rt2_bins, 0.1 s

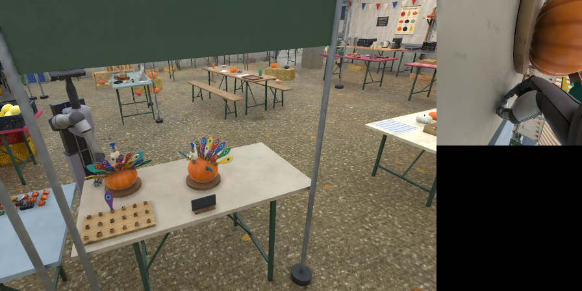R 531 -190 11, 2 -70 -71, 100 2 0, 12, tips 13 21 104, 13 53 105, 6 38 53, -8 36 47. Base. Camera 2092 -711 936, -60 68 -43, 76 64 -5

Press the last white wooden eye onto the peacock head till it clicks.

0 128 128 128 138 128 128 203 128 128 129 128 128 128 128 128 129 128 127 129 128 128 128
